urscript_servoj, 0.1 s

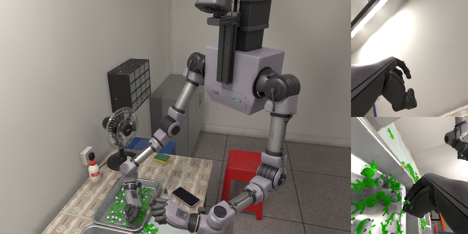R joints 24 6 39 72 -55 -146, 530 -172 781, 58 15 -80, -7 99 13, 8, tips 15 34 125, 21 57 126, 5 55 125, -12 42 58, -28 39 52. L joints 7 10 87 112 -50 -91, 558 98 1062, 56 -71 -42, -32 29 -90, 14, tips 15 -26 108, 23 -67 110, 5 -44 74, -11 -40 66, -27 -38 59. Torso joints 630. Base. Camera 913 704 1797, -55 -71 -45, -79 62 -2
servoj([0.4111, 0.0973, 0.6821, 1.2539, -0.9583, -2.5558]) # right
rq_move(235) # right
set_thumb([0.015, 0.034, 0.125]) # right
set_index([0.021, 0.057, 0.126]) # right
set_middle([0.005, 0.055, 0.125]) # right
set_ring([-0.012, 0.042, 0.058]) # right
set_little([-0.028, 0.039, 0.052]) # right
servoj([0.1246, 0.1684, 1.5126, 1.9516, -0.8690, -1.5930]) # left
rq_move(218) # left
set_thumb([0.015, -0.026, 0.108]) # left
set_index([0.023, -0.067, 0.110]) # left
set_middle([0.005, -0.044, 0.074]) # left
set_ring([-0.011, -0.040, 0.066]) # left
set_little([-0.027, -0.038, 0.059]) # left
set_torso([0.630])
set_base([0.000, 0.000, 0.0000])

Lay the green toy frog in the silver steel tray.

servoj([0.4360, 0.0994, 0.6273, 1.2727, -0.9528, -2.5901]) # right
rq_move(255) # right
set_thumb([0.017, 0.043, 0.123]) # right
set_index([0.021, 0.051, 0.124]) # right
set_middle([0.005, 0.053, 0.124]) # right
set_little([-0.027, 0.040, 0.052]) # right
set_index([0.023, -0.066, 0.110]) # left
set_base([0.000, 0.000, -0.0002])
